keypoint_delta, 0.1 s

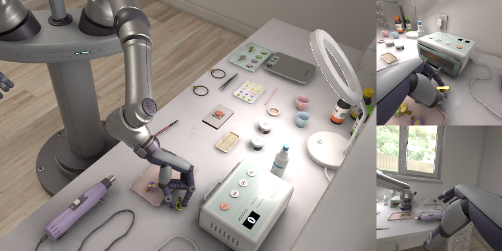R -437 617 727, 70 68 -20, 27 -51 -82, 106, tips 16 -12 136, 28 115 137, 6 116 138, -18 116 134. L 11 821 534, 10 80 -59, -96 -8 -27, 0, tips 18 -34 136, 24 -64 137, 5 -33 89, -11 -29 79. Camera 835, 3 71 70, 100 -4 0

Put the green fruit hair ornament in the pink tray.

R500500500 L509501503487500501488500497t499495499i500503499m500500498r500500498
